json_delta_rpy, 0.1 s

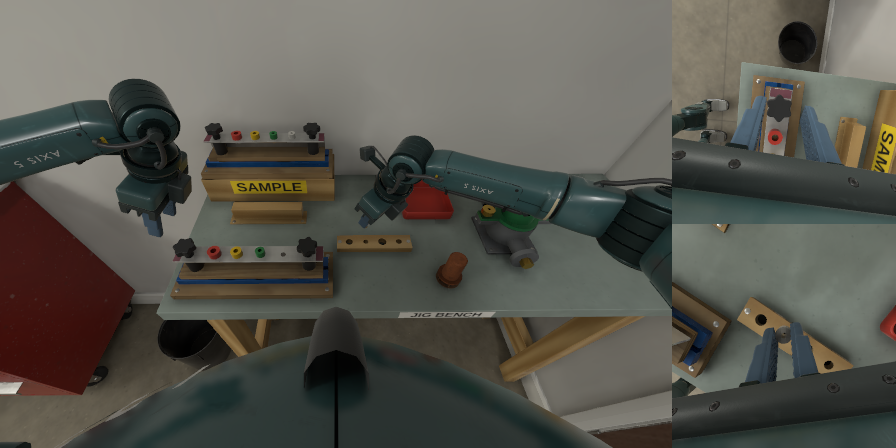R 534 -71 86, 23 24 -94, 72 -69 0, 15. L 435 302 194, 3 35 -94, 100 -8 0, 38. Base. Head 0 49. Camera 107 0 556, 66 0 -75, 0 -100 0

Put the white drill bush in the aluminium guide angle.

{"right": {"position": {"x": 9.9, "y": 8.1, "z": 16.5}, "rotation": {"roll": 0.0, "pitch": 0.0, "yaw": 1.3}, "grip": 0.00}}
